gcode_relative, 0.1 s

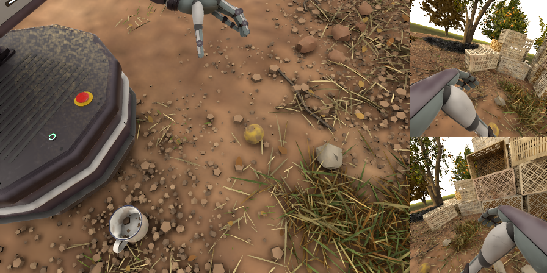R 548 -268 372, 25 79 -56, 96 -12 27, 114, tips 15 -24 137, 21 109 141, 4 109 141, -13 110 136, -28 111 118. L 498 325 301, 65 -45 -61, -65 -75 -14, 114, tips 15 24 137, 21 -109 141, 4 -109 141, -13 -110 136, -28 -111 118. Camera 680 -166 717, -24 44 -87, 92 38 -6

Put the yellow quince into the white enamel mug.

T1 G91 G1 X0.0 Y0.1 Z0.0
T2 G91 G1 X9.9 Y-8.9 Z-14.4 A2.4 B1.9 C0.9 S114.2
